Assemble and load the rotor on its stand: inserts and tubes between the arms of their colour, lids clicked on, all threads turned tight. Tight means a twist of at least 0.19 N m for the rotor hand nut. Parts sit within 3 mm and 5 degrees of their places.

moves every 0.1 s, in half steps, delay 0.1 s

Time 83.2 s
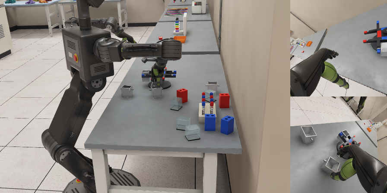C522 R506663706498600501478498597066t515506625i524587625m506588626r490540566l479539560e522592611 L464637796501600500415500447096t515512623i521394624m504394625r487393622l472396602e370594811

hold
hold
hold
hold
hold
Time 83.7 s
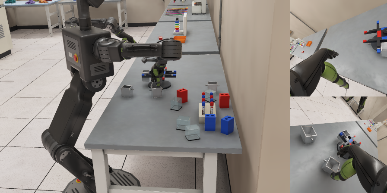C522 R506663706498600501477499597066t515506625i524587625m506588626r490540566l479539560e522592611 L464637796501600500415500447096t515512623i521394624m504394625r487393622l472396602e370594811

hold
R498512497500502500500t500502500i500497500m500498500
R498526497t500504500i500494500m500495500
R498534497t500504500
R498534497t500504500i500495500m500495500
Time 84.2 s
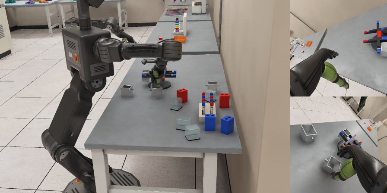C522 R506666706498600501478499598062t515508625i524584625m506586626r490540566l479539560e522593611 L464637796501600500415500447096t515512623i521394624m504394625r487393622l472396602e370594811

R499522498t500504500i500495500m500495500
R499508498t500504500i500495500m500494500
Rt500504500i500495500m500494500
Rt500504500i500495500m500494500
Rt500504500i500501500m500494500
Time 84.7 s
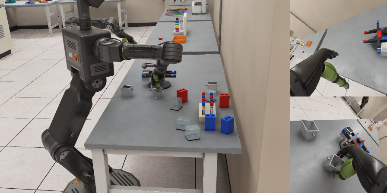C522 R506671706498600501478499598049t515513625i524578625m506578626r490540566l479539560e523596612 L464637796501600500415500447096t515512623i521394624m504394625r487393622l472396602e370593811

Rt500504500m500494500
Ri500498500m500497499r500500499
Rt501514498i499491499m500494497r500500497l500500498
Rt501522495i499488498m500490496
R499496498t501523495i499490498m500489496r500500497l501500497
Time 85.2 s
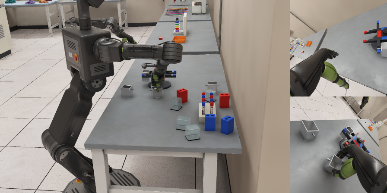C522 R505671705498600501478499598042t515516625i523574625m506573626r490540565l479539559e523596612 L464637796501600500415500447096t515512623i521394624m504394625r487393622l472396602e370594811

R499482498500502500500t501524494i499488497m500487496r500500497
R499462498499504498500i499488498r500500497l501501497
R499440503499510496500m499487496r500500497e496472493
R498422508501516494500r500500497l500500498e495462496
R498410523502522492500r500500497l500500498
